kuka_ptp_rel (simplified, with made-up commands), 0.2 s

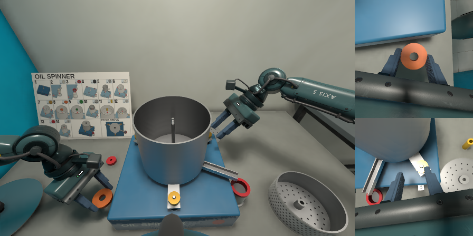R joints 88 54 -87 97 -59 70 -59, 466 -150 165, -7 61 -79, 99 12 0, 41. L joints 97 72 -111 132 -80 65 -56, 302 204 77, -12 -34 -93, -94 35 -1, 49. Torso joints 275. Base. Head -2 38. Camera 116 -2 495, 79 -3 -62, -3 -100 0

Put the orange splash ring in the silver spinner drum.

R: PTP_REL {A1 -0.11, A2 7.13, A3 -0.13, A4 5.59, A5 -1.18, A6 1.77, A7 -1.36}
L: PTP_REL {A1 8.60, A2 0.85, A3 1.18, A4 0.82, A5 7.74, A6 5.47, A7 0.60}
L: GRIP(43.0)
SET_torso({t1 -2.6})
